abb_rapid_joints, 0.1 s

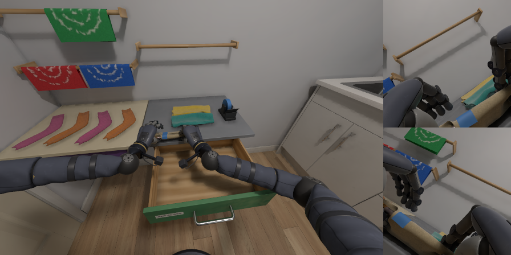R joints 53 28 -76 104 -30 -42 91, 610 51 831, 67 44 -59, 55 23 80, 4, tips 15 31 126, 20 51 126, 4 51 124, -13 47 121, -27 49 109. L joints 80 54 -107 119 -27 -57 113, 606 155 841, 74 -19 -64, -63 11 -77, 37, tips 15 -21 125, 21 -73 126, 4 -73 125, -13 -73 121, -27 -75 109. Torso joints 534. Base. Head 0 39. Camera 136 0 1257, 78 0 -63, 0 -100 0
T_ROB_R: MoveAbsJ [52.8,27.6,-75.8,103.9,-30.0,-41.8,91.0], vmax, fine, tool0;
T_ROB_R: g_MoveTo 4.3;
T_ROB_R: Set_thumb [15.0,31.4,125.5];
T_ROB_R: Set_index [20.5,50.8,125.7];
T_ROB_R: Set_middle [4.0,50.7,124.2];
T_ROB_R: Set_ring [-12.9,47.2,121.4];
T_ROB_R: Set_little [-27.2,49.1,109.1];
T_ROB_L: MoveAbsJ [79.8,54.4,-107.0,118.9,-27.4,-56.9,113.0], vmax, fine, tool0;
T_ROB_L: g_MoveTo 37.0;
T_ROB_L: Set_thumb [14.7,-20.7,124.6];
T_ROB_L: Set_index [20.8,-72.6,125.5];
T_ROB_L: Set_middle [3.6,-72.7,125.0];
T_ROB_L: Set_ring [-12.7,-73.1,121.4];
T_ROB_L: Set_little [-27.4,-75.2,109.2];
Set_torso [534.0];
Set_base [0.0,0.0,0.0];
Set_head [0.0,39.0];

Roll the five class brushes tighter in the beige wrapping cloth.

T_ROB_R: MoveAbsJ [52.8,27.7,-75.9,103.9,-30.0,-41.6,90.9], vmax, fine, tool0;
T_ROB_R: g_MoveTo 0.0;
T_ROB_R: Set_thumb [15.2,41.9,123.0];
T_ROB_R: Set_index [20.3,47.2,123.9];
T_ROB_R: Set_little [-27.2,49.7,109.1];
T_ROB_L: MoveAbsJ [79.8,54.3,-107.0,118.9,-27.3,-56.9,112.9], vmax, fine, tool0;
T_ROB_L: g_MoveTo 34.5;
T_ROB_L: Set_thumb [14.8,-23.5,124.6];
T_ROB_L: Set_index [20.7,-72.6,125.5];
T_ROB_L: Set_middle [3.6,-72.7,124.9];
T_ROB_L: Set_ring [-12.7,-73.2,121.4];
T_ROB_L: Set_little [-27.4,-75.2,109.1];
Set_base [-0.1,0.0,0.0];
